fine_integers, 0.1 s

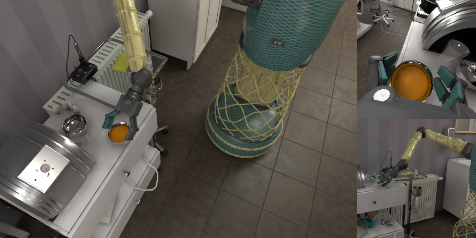R 830 -440 850, 82 -6 -57, -7 -100 0, 94. Camera 1187 -25 1718, -50 -22 -84, -43 90 2
83048,-43970,84983,27525,-946,14446,9394

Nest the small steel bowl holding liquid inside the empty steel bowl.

83056,-43994,85070,27524,-943,14448,8815
